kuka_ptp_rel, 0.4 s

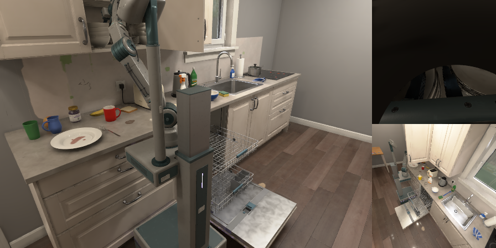R joints 127 -32 72 56 68 72 -19, 639 15 1549, 88 -1 -48, -7 -99 -10, 28. Torso joints 543. Base. Camera -805 620 1508, 69 -60 -40, -66 -75 -1

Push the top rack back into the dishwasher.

PTP_REL {A1 -25.02, A2 -1.71, A3 -23.72, A4 18.23, A5 0.92, A6 -3.43, A7 -8.33}
